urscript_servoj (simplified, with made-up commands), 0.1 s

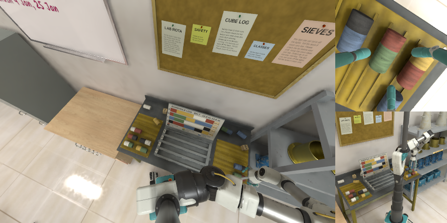R joints 59 131 -120 108 -81 33 -5, -2 -601 88, 0 0 -100, -87 49 0, 75, tips 0 -44 200, 38 22 199, -38 22 199. Torso joints 510. Base. Head -10 59. Camera 36 -24 1191, 51 -8 -86, -17 -99 -1
servoj([1.0360, 2.2872, -2.1022, 1.8764, -1.4129, 0.5815, -0.0808])
rq_move(145)
set_thumb([0.000, -0.044, 0.200])
set_index([0.038, 0.022, 0.199])
set_middle([-0.038, 0.022, 0.199])
set_torso([0.510])
set_base([0.000, 0.000, 0.0000])
set_head([-0.1683, 1.0321])

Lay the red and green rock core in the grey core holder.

servoj([1.0458, 2.2245, -2.1504, 1.8425, -1.4416, 0.5363, -0.0356])
set_index([0.039, 0.022, 0.199])
set_base([0.000, 0.000, 0.0001])
